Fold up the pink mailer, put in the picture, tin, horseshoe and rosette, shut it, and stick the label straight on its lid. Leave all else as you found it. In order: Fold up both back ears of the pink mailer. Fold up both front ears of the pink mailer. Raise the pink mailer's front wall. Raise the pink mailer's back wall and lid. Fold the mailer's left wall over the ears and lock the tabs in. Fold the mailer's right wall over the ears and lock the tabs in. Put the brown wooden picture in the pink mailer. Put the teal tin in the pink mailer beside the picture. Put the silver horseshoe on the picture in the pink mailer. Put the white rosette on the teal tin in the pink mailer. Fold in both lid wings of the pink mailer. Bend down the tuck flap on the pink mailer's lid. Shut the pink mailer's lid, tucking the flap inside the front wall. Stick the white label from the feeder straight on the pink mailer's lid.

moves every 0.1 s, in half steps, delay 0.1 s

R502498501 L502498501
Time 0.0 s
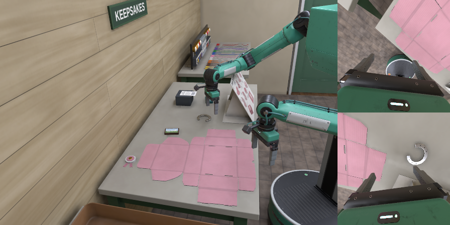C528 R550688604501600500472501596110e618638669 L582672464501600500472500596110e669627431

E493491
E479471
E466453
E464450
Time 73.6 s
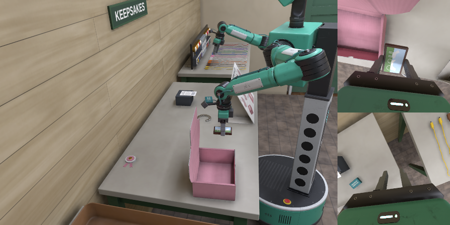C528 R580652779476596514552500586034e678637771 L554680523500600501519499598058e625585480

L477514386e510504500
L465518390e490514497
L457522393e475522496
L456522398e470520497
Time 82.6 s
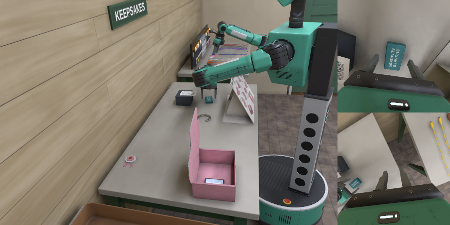C528 R580652780476596514552500586034e679637771 L557714695500600499600500495084e538637606

L499520498
L502504499502498499500
Le501498504
hold
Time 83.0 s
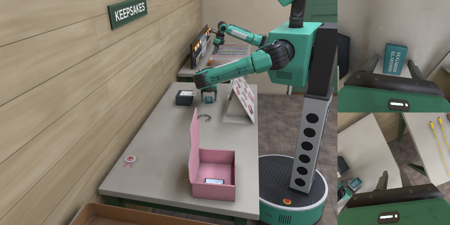C528 R580652779476596514552500586034e679637771 L557718695501600500600499495084e539640606

hold
L500498497501500502465
L500494497
L499492498
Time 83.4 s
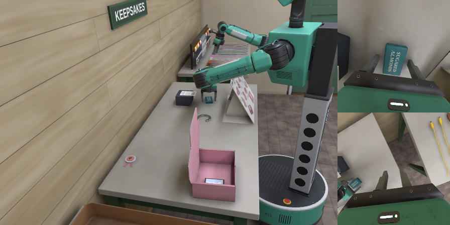C528 R580652780476596514552500586034e679637771 L557718695500600500600500495072e539639606

hold
hold
hold
hold
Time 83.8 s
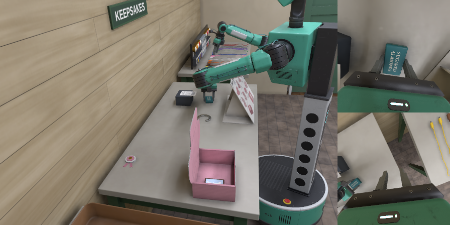C528 R580652780476596514552500586034e679637771 L557717695500600500600500495053e538639606

L500494497
L500476497
L500452497
L502432499
L502428499
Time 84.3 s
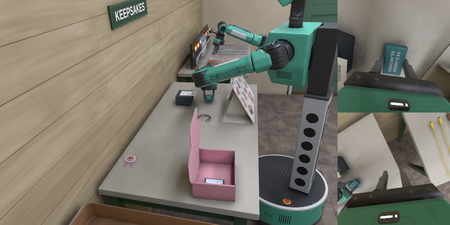C528 R580652780476596514552500586034e679637771 L557712695500600500600500495053e537636605

L500452497
hold
hold
L502498499
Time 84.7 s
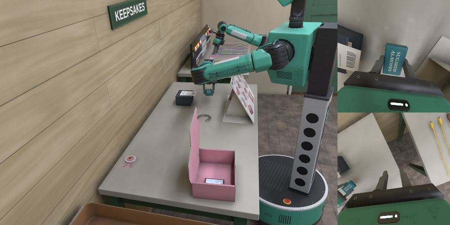C528 R580652780476596514552500586034e679637771 L557702695500600500600500495053e536632605

hold
hold
L495496469500496500500
L489492437500490500500e483490443
L483488409500486500500e480486418
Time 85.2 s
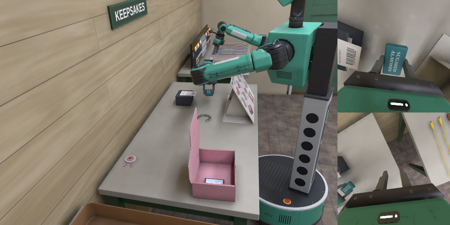C528 R580652780476596514552500586034e679637771 L556702690500600500600500498053e535632602

L481486392500484500500e483488401
L481488382499482498500e488490388
L479488379499480498500e494486383
L479486379500480500500e502482380
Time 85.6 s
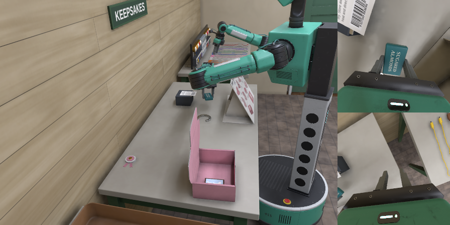C528 R580652779476596514552500586034e679637771 L552699667500600500599500511053e531629580

L482484377500480500500e511480379
L487484376500480500500e520478382
L492484377497478500500
L496484379497476500500
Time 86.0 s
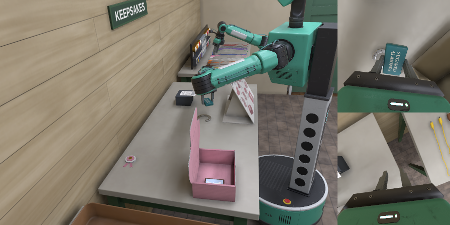C528 R580652779476596514552500586034e679637771 L548696640500600501597500526053e534624552

L498486378500476500500
L501484378500476500500
L501484378500474500500
L501484378499474498500
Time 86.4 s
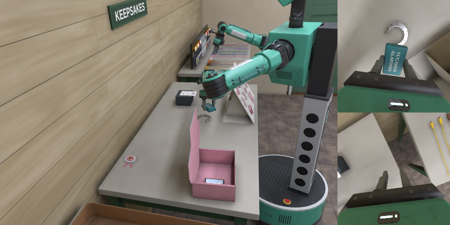C528 R580652779476596514552500586034e679637771 L547693613499600500590500544053e545618525

L505484380499474498500
L510482381500470500500
L514482379500468500500
L517482381498466501500
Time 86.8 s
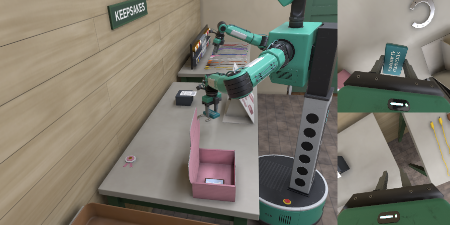C528 R580652779477596514552500586034e678637771 L549690586500600501578500563053e565608501

L517482381498464501500e618458431
L517482381499464498500e620462445
L516482382500466500500
L512486380500466500500
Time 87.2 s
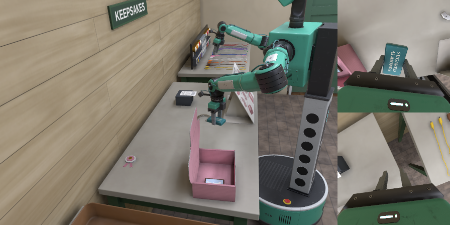C528 R580652779477596514552500586034e678637771 L552686559500600500558500581053e592597485

L504490379500468500500e602466480
L489498382499474498500e573480489
L475504384500480500500e551486495
L469508382498482501500e533492498
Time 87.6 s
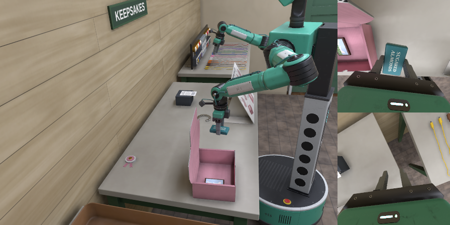C528 R580652779476596514552500586034e678637771 L551685533500600501539499592053e615589480

L469510382498482501500e522498499
L469510389498482501500e512504499
L472508397498482501500e504506499
L478504415500486500500e497506500
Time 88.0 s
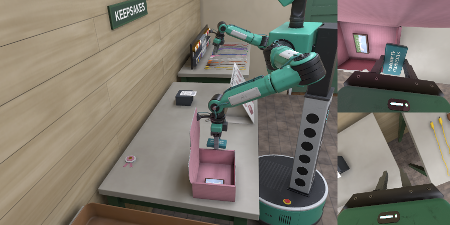C528 R580652779477596514552500586034e678637771 L543688507500600500526500597053e621588480

L485502439500490500500e494508499
L492502469
L499498491498498501500
hold
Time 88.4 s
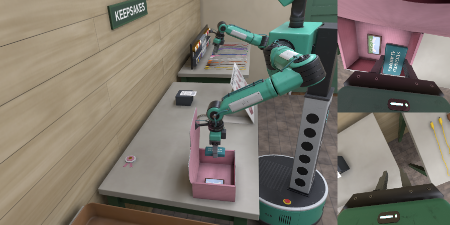C528 R580652779477596514552500586034e678637771 L540689496500600501520499598053e621589479

hold
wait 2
L504498502
hold
L502496503
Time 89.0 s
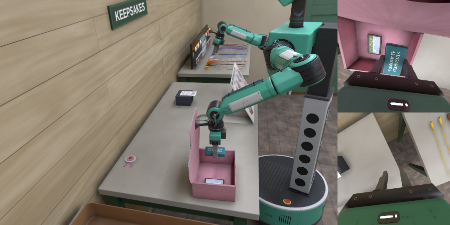C528 R580652779477596514552500586034e678637771 L540689496500600500519500598053e621589480

hold
hold
hold
L504518492
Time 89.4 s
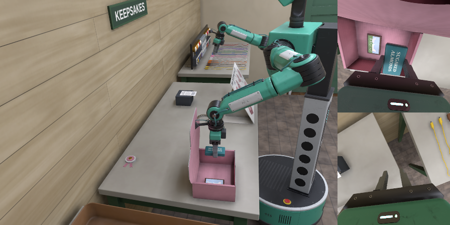C528 R580652779477596514552500586034e678637771 L540688496500600500519500598053e621589480

L505540486
L506558491
L503570498e468520501
L503570500e464528501
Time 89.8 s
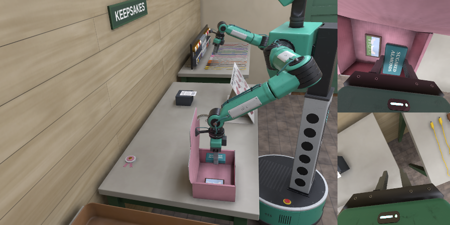C528 R580652779477596514552500586034e678637771 L541699495500600500519500598053e618591480

L503564500
L503550500
L503538500
L503528500
